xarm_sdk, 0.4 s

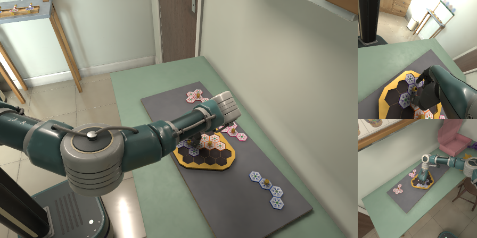R 555 -313 44, 2 -4 -100, -20 98 -4, 19, tips 15 25 124, 15 74 125, 7 44 72, -10 41 64, -22 40 58. Camera 281 -701 636, 36 59 -72, 86 -52 0
arm.set_servo_cartesian([554.7, -312.8, 43.8, -177.7, 0.5, -168.5])
arm.set_gripper_position(171)
arm.move_thumb(15.0, 24.5, 123.9)
arm.move_index(14.8, 73.8, 125.4)
arm.move_middle(6.6, 44.0, 72.4)
arm.move_ring(-10.3, 40.5, 64.4)
arm.move_little(-21.6, 39.7, 58.2)

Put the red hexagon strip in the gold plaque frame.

arm.set_servo_cartesian([593.7, -269.3, 78.5, -178.1, 0.9, -178.2])
arm.set_gripper_position(147)
arm.move_thumb(14.9, 25.4, 124.0)
arm.move_index(14.6, 69.0, 124.9)
arm.move_middle(6.6, 44.0, 74.0)
arm.move_ring(-10.3, 40.5, 66.0)
arm.move_little(-20.7, 39.4, 59.5)
